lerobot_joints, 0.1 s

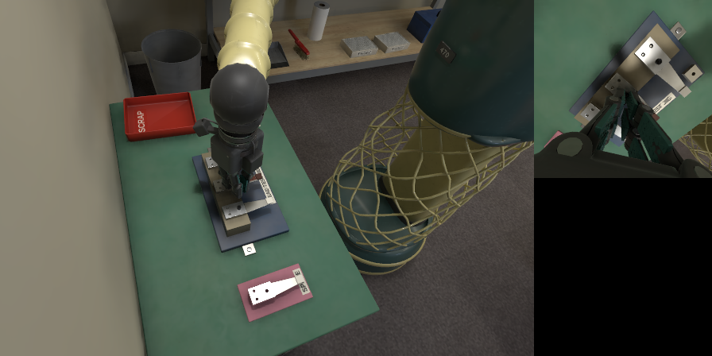R joints 86 8 94 78 85 93 131, 789 180 72, 0 0 -100, -87 -49 0, 7. Torso joints 646. Camera 890 523 605, -26 -52 -81, -95 30 11
{"j1.pos": 86.1, "j2.pos": 7.9, "j3.pos": 94.4, "j4.pos": 78.0, "j5.pos": 85.4, "j6.pos": 93.1, "j7.pos": 130.6, "grip.pos": 6, "t1.pos": 645.5}

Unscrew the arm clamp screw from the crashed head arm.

{"j1.pos": 86.4, "j2.pos": 8.5, "j3.pos": 94.1, "j4.pos": 79.0, "j5.pos": 85.7, "j6.pos": 92.3, "j7.pos": 118.5, "grip.pos": 6, "t1.pos": 645.5}
